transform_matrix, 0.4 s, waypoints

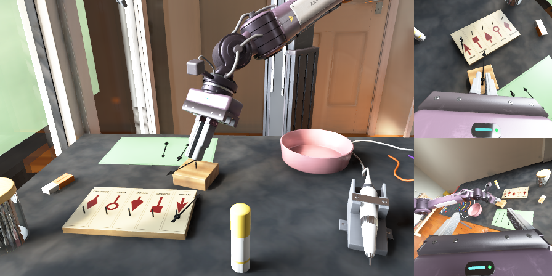R 442 58 360, -5 92 -40, 90 -13 -42, 110. L 491 390 60, 53 16 -83, 28 -96 0, 9. Camera 738 898 341, -44 -80 -40, -87 49 -4
right matrix: 0.435 0.899 -0.048 0.442 0.376 -0.134 0.917 0.058 0.818 -0.417 -0.396 0.360; gripper: 0.110
left matrix: 0.801 0.283 0.527 0.491 0.234 -0.959 0.160 0.390 0.550 -0.004 -0.835 0.060; gripper: 0.009

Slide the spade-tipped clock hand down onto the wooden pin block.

right matrix: 0.435 0.899 -0.047 0.442 0.376 -0.133 0.917 0.058 0.819 -0.416 -0.396 0.360
left matrix: 0.801 0.283 0.527 0.491 0.234 -0.959 0.159 0.389 0.550 -0.004 -0.835 0.059; gripper: 0.007
